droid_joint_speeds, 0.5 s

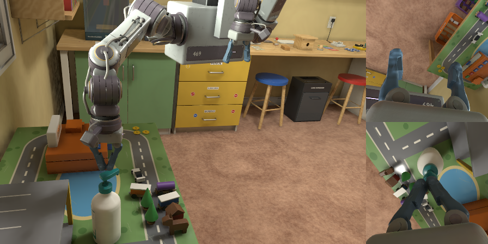R joints 115 29 -37 57 -35 -42 10, 442 -531 235, 13 -5 -99, -38 -93 0, 0. L joints 148 -2 78 104 55 -51 27, 252 -38 411, 0 0 -100, 0 -100 0, 72. Torso joints 415. Base. Camera 1019 -677 650, -77 46 -45, 47 88 9

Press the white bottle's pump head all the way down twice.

[-0.11, 0.00, 0.04, 0.03, 0.03, 0.12, -0.02, 1.00, 0.00, 0.00, 0.00, 0.01, 0.00, 0.00, 0.00, 0.00, 0.000, 0.000, 0.000, 0.000]
